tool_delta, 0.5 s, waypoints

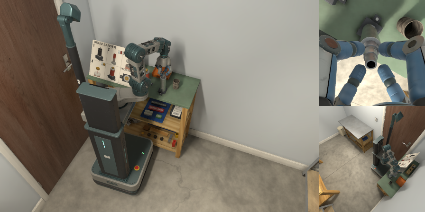R 65 1247 1410, 3 100 5, 85 0 -52, 36, tips 0 -28 157, 27 0 157, 0 27 157, -27 0 157. Base. Camera 1449, 2 76 65, 100 -3 0

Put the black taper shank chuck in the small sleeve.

R502452439500500495516t500492500i509500500m500508500r492500500 B500500500
